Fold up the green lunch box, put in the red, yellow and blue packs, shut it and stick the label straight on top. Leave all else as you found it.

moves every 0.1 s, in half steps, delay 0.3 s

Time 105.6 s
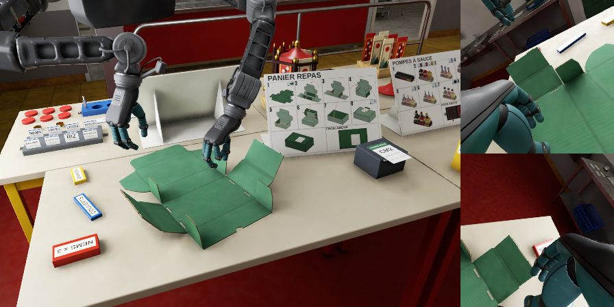C531 R436606448516595526449531420030t515525624i524570626m506569625r490541566e351547453 L487637470504600503574495567030t515476624i523430625m506431625r490460566e522545559

L500426477503534500500e480438457
L497426477500532500500e479438463
L495432481498528501500e482446473
L497452487497520502500e487466480
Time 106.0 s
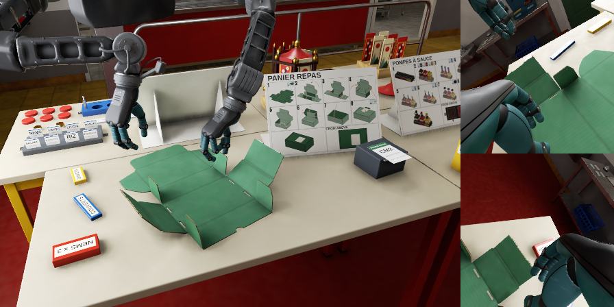C531 R436606448516595526449531420030t515525624i524570626m506569625r490541566e351547453 L487628467506600504583493555030t515476624i523430625m506431625r490460566e521536553

L500476493e494484492
L499494498
hold
hold
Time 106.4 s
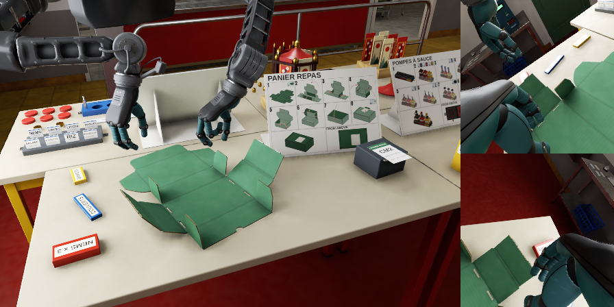C531 R436606448516595526449531420030t515525624i524570626m506569625r490541566e351547453 L486615463505600502592494538030t515476624i523430625m506431625r490460566e517526548

hold
R500502500
R500510500e500510500 L500510500e499510498
R500524500e500526500 L500524500e499524498
R500540500e500540500 L501542502e499540498
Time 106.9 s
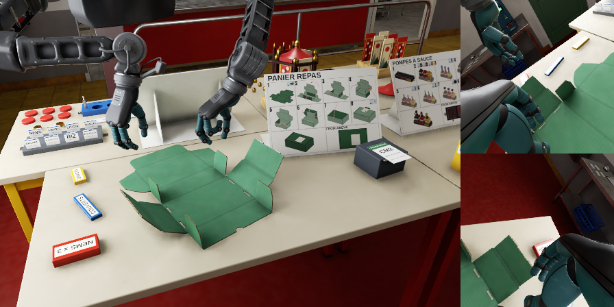C531 R436606448516595526449531420030t515525624i524570626m506569625r490541566e351547453 L486614463505600502593495537030t515476624i523430625m506431625r490460566e517525547

R500552500e500546500 L500552500e496550498
R500554500e501548502 L500554500e496554498
R498546501e500544500 L500546500e499546498
R498542501e500544500 L500544500e500544500
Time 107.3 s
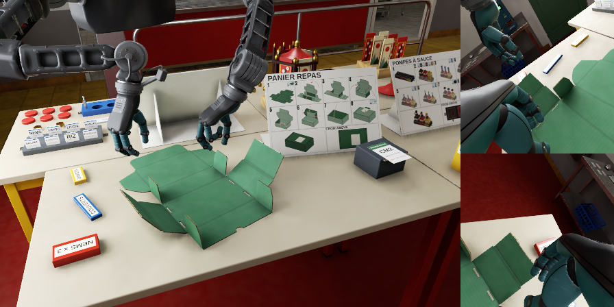C531 R437612448516595526449531420030t515525624i524570626m506569625r490541566e351551453 L486620463505600502593495537030t515476624i523430625m506431625r490460566e517530547

R500544500e500544500 L500544500e499544498
R500542500e500542500 L498542501e499544498
R500540500e500540500 L500538500e500540500
R500538500e500540500 L500538500e500540500
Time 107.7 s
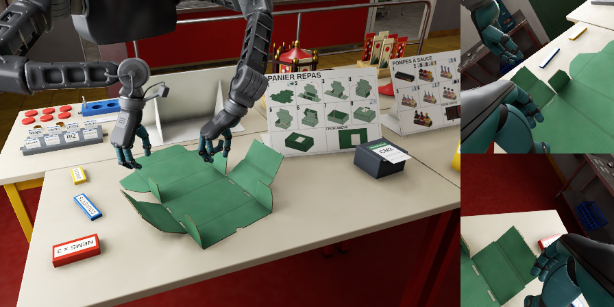C531 R436622448516595526449531420030t515525624i524570626m506569625r490541566e351560453 L486630463505600502593495537030t515476624i523430625m506431625r490460566e516539547

R500536500e500538500 L500536500e500538500
R500526500e500534497 L500528500e503530500
L500512500
hold
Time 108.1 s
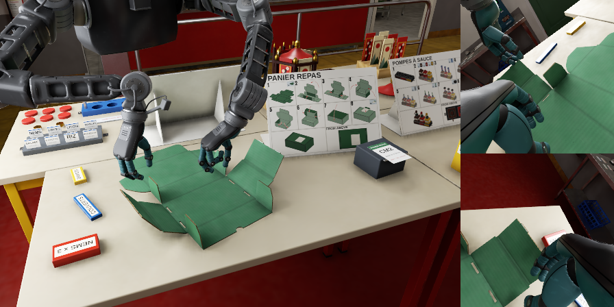C531 R436630448516595526449531420030t515525624i524570626m506569625r490541566e351569454 L486638463505600502593495537030t515476624i523430625m506431625r490460566e516548547

R502498499
hold
hold
R511496492498476501500
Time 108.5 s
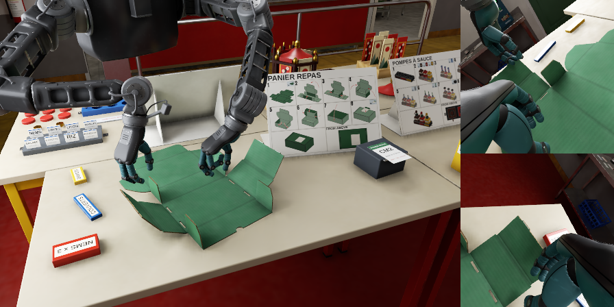C531 R436632448516595526449531420030t515525624i524570626m506569625r490541566e351573453 L486640463505600502593495537030t515476624i523430625m506431625r490460566e517551547

R524490482494452502500 L502502499501502502500
R530488477491440502500
R529492478491440502500
R529494478493440500500
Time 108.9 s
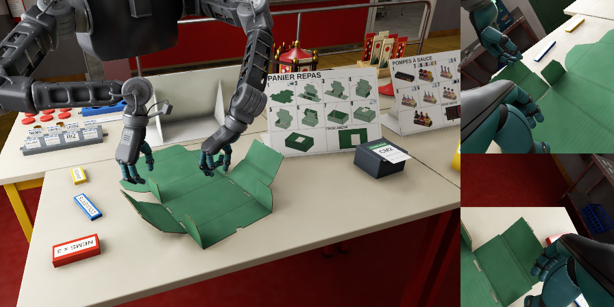C531 R438632447513595527457530415030t515525624i524570626m506569625r490541566e351573453 L486640463505600502593495537030t515476624i523430625m506431625r490460566e517551547

R529496478493440498500
R527498477493440498500
R527500479492440496500e492484496
R527500479492440496500
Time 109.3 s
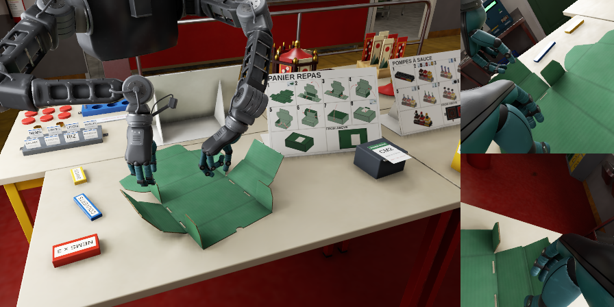C531 R443630442501597524497525403030t515525624i524570626m506569625r490541566e352571452 L486641463504600502593495536030t515476624i523430625m506431625r490460566e516552547

R526500478492440496500
R527500479493440498500
R527500479495440496500
R527498479494440495500
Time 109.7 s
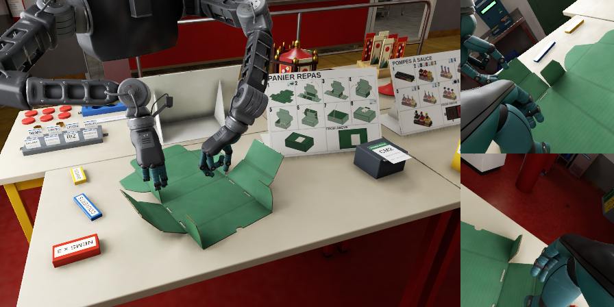C531 R449630438494598518538519409030t515525624i524570626m506569625r490541566e351568451 L486641463504600502593495536030t515476624i523430625m506431625r490460566e516552547

R526498478495440494500
R526500478495440494500
R526500478497440492500
R526500478497438492500e512492496
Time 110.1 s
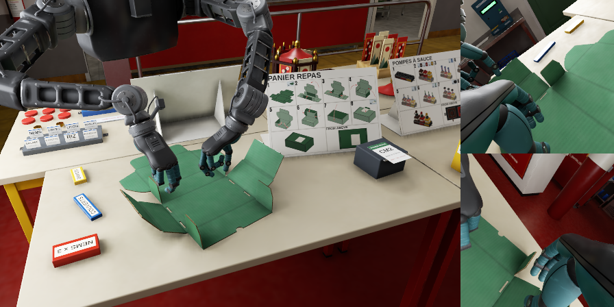C531 R454630433490599510572514432030t515525624i524570626m506569625r490541566e350567451 L486641463504600502593495536030t515476624i523430625m506431625r490460566e516552547

R526500478498438491500
R526500478498440491500
R526502478498440491500
R526504478497440492500
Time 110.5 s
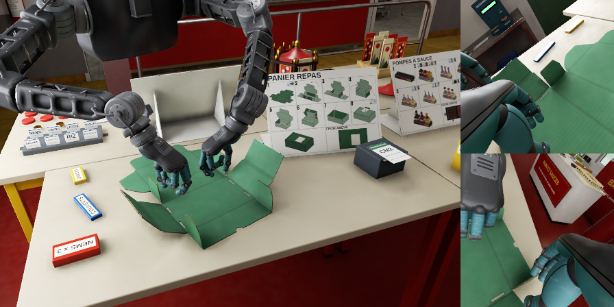C531 R459630428492600504594509468030t515525624i524570626m506569625r490541566e352566451 L486641463504600502593495536030t515476624i523430625m506431625r490460566e516552547

R525510476498438491500
R525522476500438493500
R525534476501440494500
R526540478501442494500
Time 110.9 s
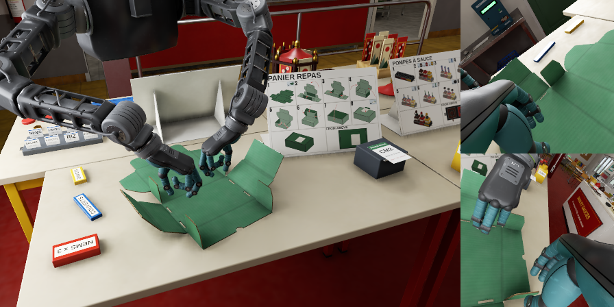C531 R465630424497600501600503509030t515525624i524570626m506569625r490541566e359568450 L486641463504600502593495536030t515476624i523430625m506431625r490460566e516552547

R524544479502446493500
R516532485501462494500
R507516492499482498500
L498500501
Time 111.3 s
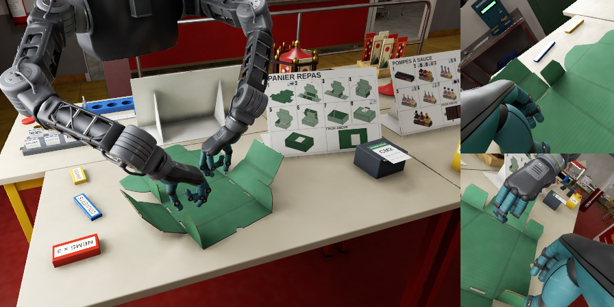C531 R470637419501600502587498549030t515525624i524570626m506569625r490541566e375573452 L486641463504600502593495536030t515476624i523430625m506431625r490460566e516552547

hold
R499500498500500500500
R500500500
hold
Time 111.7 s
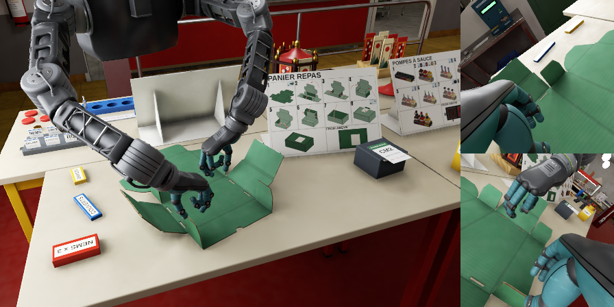C531 R471640418503600502580497559030t515525624i524570626m506569625r490541566e386574455 L486641463504600502593495536030t515476624i523430625m506431625r490460566e516552547

hold
hold
R500500497
R502498496
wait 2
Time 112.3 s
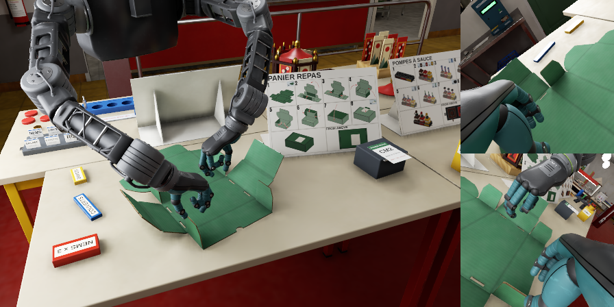C531 R472640418503600502580496559030t515525624i524570626m506569625r490541566e386574455 L486641463504600502593495536030t515476624i523430625m506431625r490460566e517552547

hold
Rt500504500i500495500m500495500 L500528500
R500504500 L500556500
R496524501t500504500i500494500m500495500 L498576501
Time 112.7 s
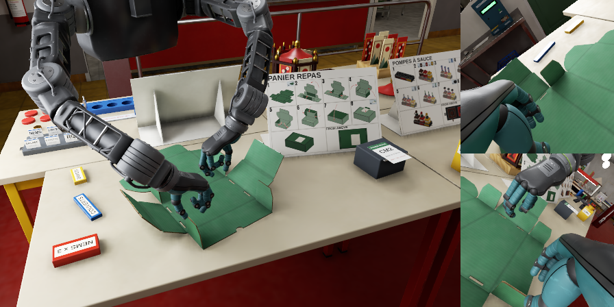C531 R472640417503600502580496559030t515525624i524570626m506569625r490541566e387574455 L486641463504600502593495536030t515476624i523430625m506431625r490460566e517552547

R495546504t500504500i500495500m500496500 L500572500
R498558504m500497500 L500572500
R500554503i500498499 L503570500
R498536501t500511497i499494498m500494498r500500498 L500556500
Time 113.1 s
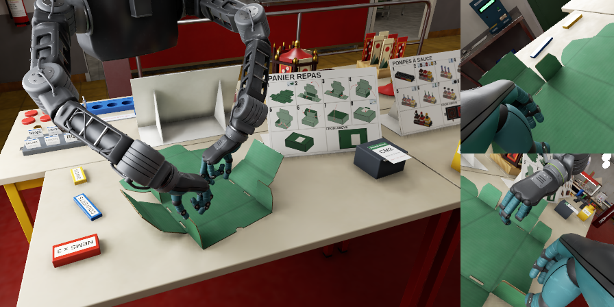C531 R472642417503600502580497559022t516528624i524565626m506565625r490541566e388574455 L486650463504600502593495536030t515476624i523430625m506431625r490460566e514559546

R497516500t500503499i500498499m500498499r500499500 L500540500
Rt500509497i499496499m500495498r500500498 L500530497
Rt499495502i501503501m500503501r500500501 L504532499i500499501m500499501
L505532504
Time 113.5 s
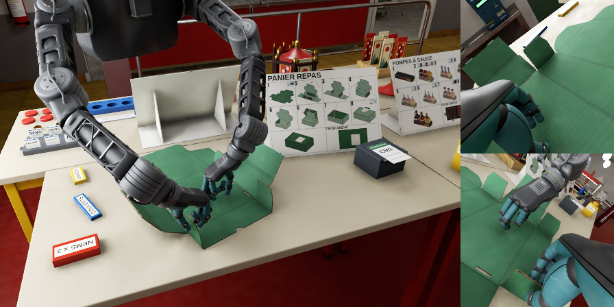C531 R471652418503600503580496559013t516533624i523560625m506561625r490541566e392578458 L486663463504600502593495536030t515476624i523430625m506431625r490460566e508569544

Lm500497502
Li499496502
Li499495502m501495502
Lt498499500
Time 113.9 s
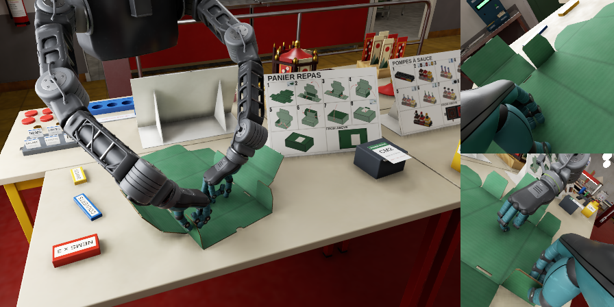C531 R471652418503600502580496559011t515534624i524560625m506560625r490540565e392578458 L485665462503600502593497536028t516476624i524433624m506433624r490460566e505571544

Li499494502m501494502
R498498501 L505532506501498494500
Lt497499500i499493503m500494503
R498498501 Li498493503m500494503
Lm500493503
L505534506i498492503
Lt501500500i498491503m501492503
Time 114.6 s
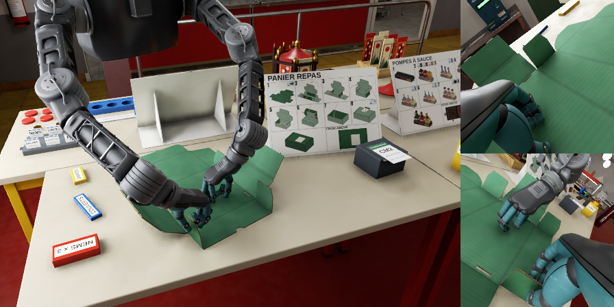C531 R471652418503600502580496559014t515532625i524561625m506561625r490540566e392578458 L486664462503600502593497536028t516476624i524433624m506433624r490460566e506571544

hold
Rt500506500i500496500m500495500 Li498490502
Lt501501500i498490502m501492502
Rt500506500i500495500m500495500 Li498489502
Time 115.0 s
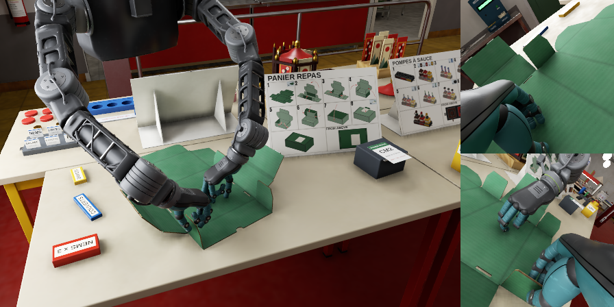C531 R471652418503600502580496559014t515532625i524561625m506561625r490540566e392578458 L486664462502600502593498536027t513475624i524433625m506432625r490460566e506571544

Rt500506500i500495500m500495500
Rt500505500i500495500m500495500
Rt500505500i500495500m500495500 Li497489501
Rt501509497i499497499m500497498
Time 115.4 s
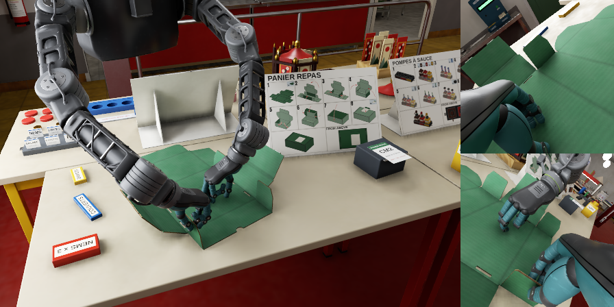C531 R471652418503600502580496559005t515537625i524557625m506557625r490540566e392578458 L486664462502600502593498536029t515476624i524432626m506431625r490460566e506571544

Rt503522490i497492496m499492495r500500498
Rt505534482i496486493m498487491r500500497 Lm500494503
Rt505534481i496484492m498485491 Li498489502
R495496504i496483492m500484491r500500497
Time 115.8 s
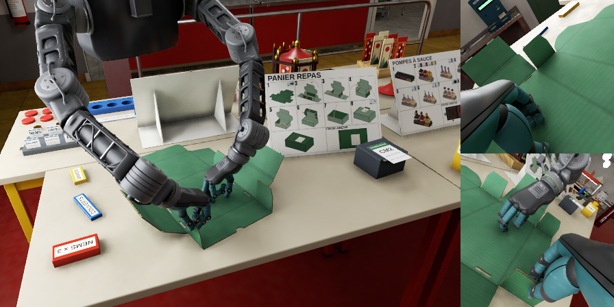C531 R471652418503600502580496559000t515539626i525554626m507554626r490540566e391578458 L486664462502600502593498536030t515476624i523431625m507430625r490460566e506572544

R490490507m502484491r500500497 Li499489502
R483488518e452496484
R477484525t504533483r500501497
R473484531 Lt500499500i500490502
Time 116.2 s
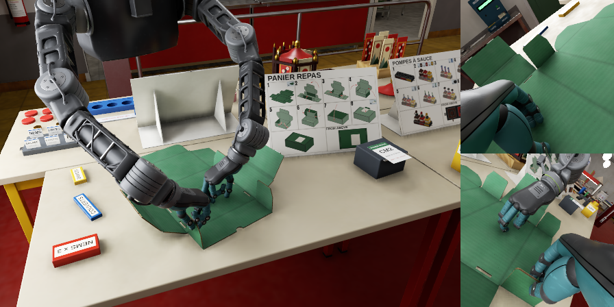C531 R471652418503600502580496559000t515542624i524554625m508554625r490540563e391578458 L486664462502600502593498536030t515476624i522431625m507430625r490460566e506572544

R471486535 Li501489503m499494504
R469492539t506533482m500485492r500501497
R472498542 Li501490502m499496503
R472506542 Li501490502m499496503
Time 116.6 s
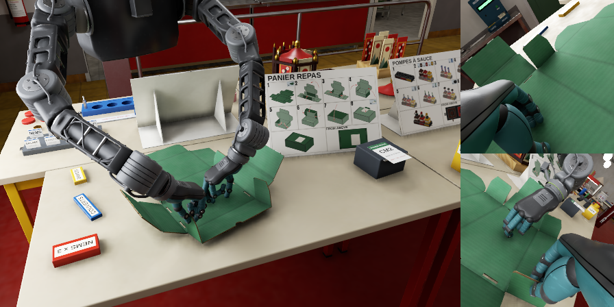C531 R468649422503600501580497559000t513542624i522554625m505553624r490541559e380578455 L486664462502600502593498536030t515476624i522431625m507430625r490460566e506571544

R470512540 Lt500501500
R469520541 Lm499497502
R469526541
R470534540 Li501490501m499497502
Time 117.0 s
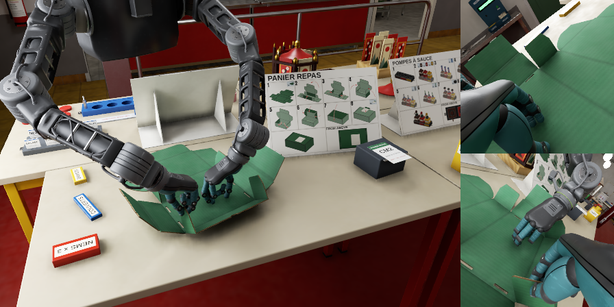C531 R463648428503600501581497559000t513542624i521554625m505553624r490542556e369579454 L486664462502600501593498536030t515475624i523430626m507429626r490460566e506571544

R472540536 Lm499498502
R477540530 Li501491501
R483534518
R489526508 Lm498498502
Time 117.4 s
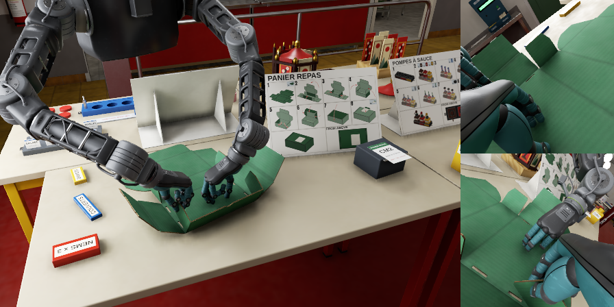C531 R459650434504600501581496559000t513542624i521554625m505553624r490542556e362580455 L486664462502600501593498536031t515476624i524430626m507429626r490460566e506572544

Li501490501
hold
Lm499498502
hold
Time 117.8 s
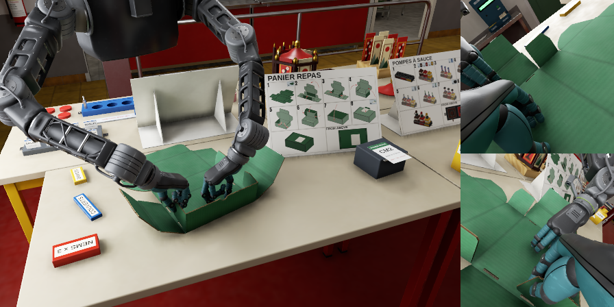C531 R457654438504600501580496559000t514542624i522554625m505553624r490542556e360581455 L486664461502600501593498536030t515476624i524431626m506430626r490460566e506572544

R496512501t504525488i499486494m500489495r500501500
R502500493t501509497i500495498m500496499e512492496
R511484484t500499500i499501500m500501500r500499500 Lm500498502
R516478475t500497500i499503500m499503500r500499500
R519474475t500496500i500505500m499505500
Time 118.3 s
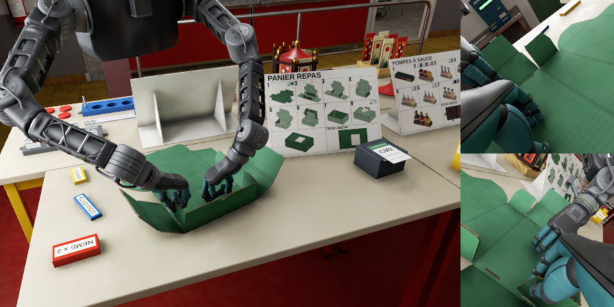C531 R457654438504600501580496560000t514542624i522554625m505553624r490542556e360581455 L486664461502600501593498536030t515476624i524431625m506430625r490460566e506572544

R510450487t501483499i500516500m500517500r500499504 Li501490502
R496426505i501513500m501515501r500498506
R471438535t501488500i501509500m501509501r500498506
R453468564t501496501r500499506e426478499
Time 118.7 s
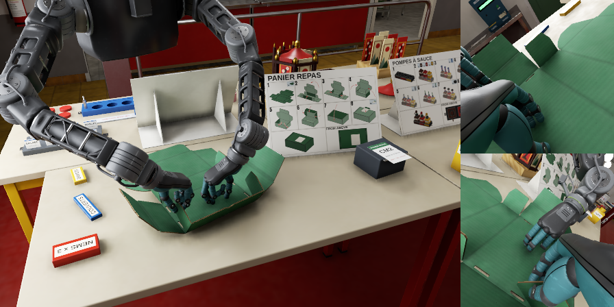C531 R460650433503600502580497559003t514538624i522557625m505556624r490542556e364579454 L486664461502600501593498536030t515476624i524431625m506430625r490460566e506572544

R437496583i501500500r500500504e415482507 Lm500499503
R432504589t500501500e414484513 Li500490503
R432508592t500501500r500501502e417480516
R432508595
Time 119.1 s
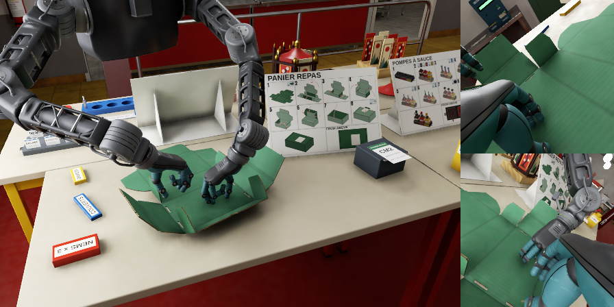C531 R456638438503600502580497559032t515523624i523570625m506570625r490540563e355574453 L486664461502600501593498536031t515476624i524430625m506430625r490460566e506572544

R432506592r500500501 Lm500499502
R435508587
R458504557
R482502526 Li500489501
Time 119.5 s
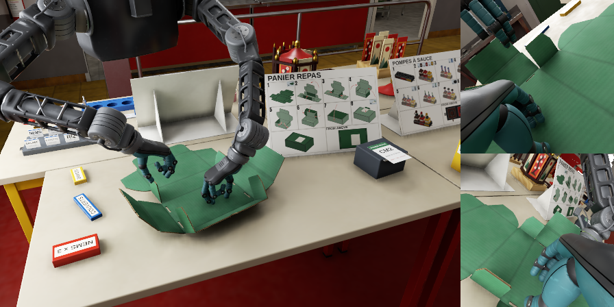C531 R443639456503600501580497559030t515524624i524569625m506569625r490540566e339570456 L486664461502600501593498536030t515476624i524431626m506430626r490460566e506571544

Lm501499501
hold
Li500489501m501500501
hold
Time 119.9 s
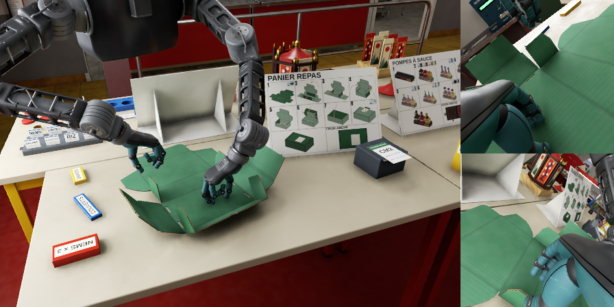C531 R434639468503600501580497559030t515524625i524569625m506569625r490540566e330567459 L486664461502600501593498536030t515476624i524431626m506430626r490460566e506572544

hold
R498504504
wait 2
Li499489501
hold
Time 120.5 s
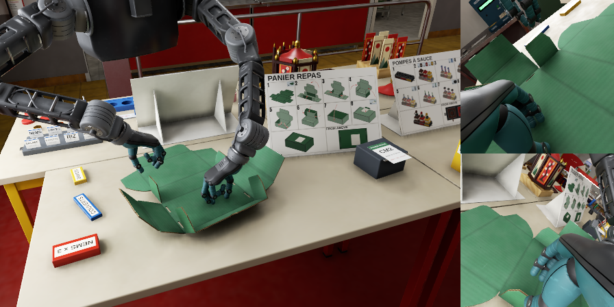C531 R434639468503600502580497559030t515524625i524569625m506569625r490540566e330567459 L486664461502600501593498536030t515476624i524431625m506430625r490460566e506572544

hold
R496524505500502500500t500506500i500495500m500495500 Li499490502m500501501
R496548505500504500500
R496562508502504499500i500495500m500495500
R498558507502504499500t500505500i500494500m500495500 Lt500499500
R498538504t500504500i500495500m500495500 Lm500501502
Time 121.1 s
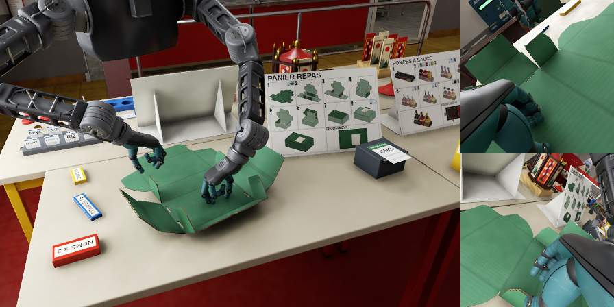C531 R434641468503600502581497559029t515525625i524569625m506569625r490540566e330568459 L486664461502600501593498536031t515476624i524430625m507430625r490460566e506572544

R498516504t500505500i500494500m500495500
Rt500505500i500494500m500495500
Rt500505500i500494500m501495500 Li500490503
Rt500505500i500494500m501495500 Li500490503
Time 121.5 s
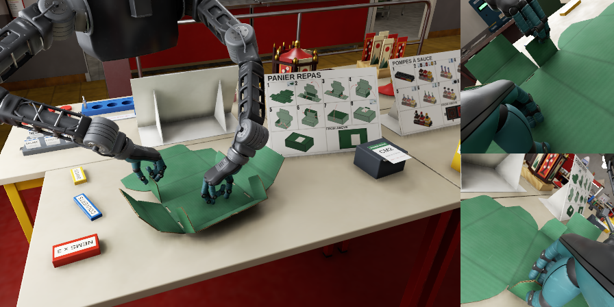C531 R434652468503600502582496557015t515532625i524561626m506562626r490540566e331572460 L486664461502600501593498536030t515476624i523430625m506430625r490460566e506572544

Rt500505500i500494500m500495500 Lm500500502
Rt500505500m500495500
R498500501t501513495i498493497m499495497r500500499
R502498499t503526488i496488494m499490493r500500497
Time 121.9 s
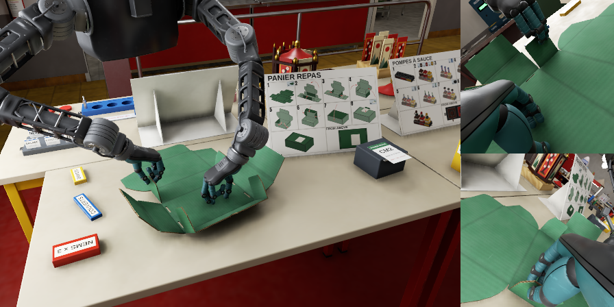C531 R434652468503600502582496557003t515538625i524555626m507556626r490540566e331572460 L486664461502600501593498536029t515475624i523431626m506431626r490460566e506572544

R507492492t504535480i495483491m498486490 Li501490501
R514484482503500500500t504533482r500500497 Lm501500500
R518478471505500504500i495481491m498484491r500500497
R523480465508500504500
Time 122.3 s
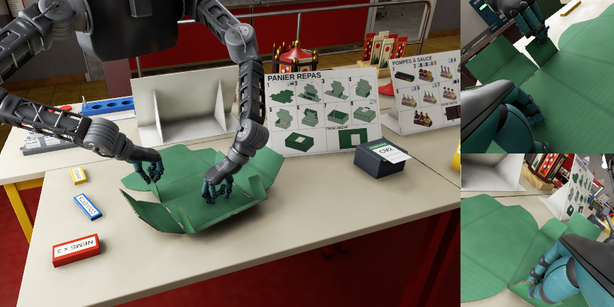C531 R434652468503600502582496557000t515540625i524553626m506553625r490540565e332572460 L486664461502600501593498536029t515475624i523431626m506431626r490460566e506572544

R525482461510500503500r500500497
R527486459511500504500
R528492458511500504500t503534482i493483492r500501497e545506486 Li501492501m499500500
R530500457510500503500
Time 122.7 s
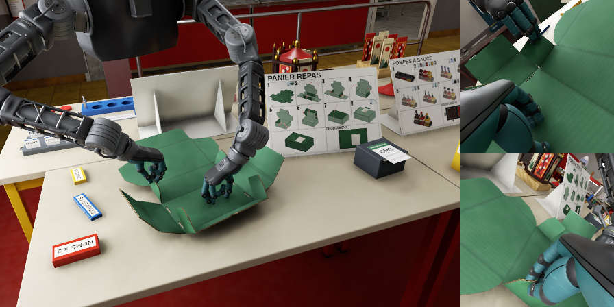C531 R437649463501600506582496557000t517540624i526552626m505552625r490540561e335573458 L486664461502600501593498537030t515475624i523430626m507430625r490460566e505572544

R528510458510500503500 Li502492502
R528518461508500504500t502533483i495481491r500501498 Li502493502
R527524462508500504500 Li503493502m500499501
R522532466t501532483m501484490
